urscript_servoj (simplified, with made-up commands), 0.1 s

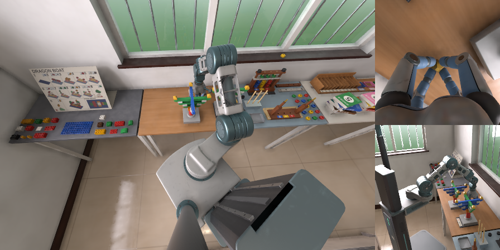R joints 85 -63 50 91 0 39 -86, 477 -329 771, 0 -1 -100, 44 90 -1, 18, tips 0 -18 156, 18 0 157, 0 18 156, -18 0 157. Torso joints 576. Base. Head -36 61. Camera -8 125 1530, 39 -29 -88, -59 -80 0
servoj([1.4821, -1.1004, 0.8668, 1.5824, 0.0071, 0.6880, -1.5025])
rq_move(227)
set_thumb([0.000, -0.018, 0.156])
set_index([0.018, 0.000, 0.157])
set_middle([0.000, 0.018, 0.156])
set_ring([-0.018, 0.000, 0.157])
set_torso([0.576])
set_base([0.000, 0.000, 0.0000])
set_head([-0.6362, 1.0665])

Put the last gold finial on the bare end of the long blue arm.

servoj([1.4675, -1.0508, 0.8227, 1.5417, 0.0062, 0.7765, -1.5336])
rq_move(251)
set_thumb([0.000, -0.013, 0.154])
set_index([0.008, 0.000, 0.152])
set_middle([0.000, 0.009, 0.152])
set_ring([-0.007, 0.000, 0.152])
set_base([0.000, 0.000, 0.0002])
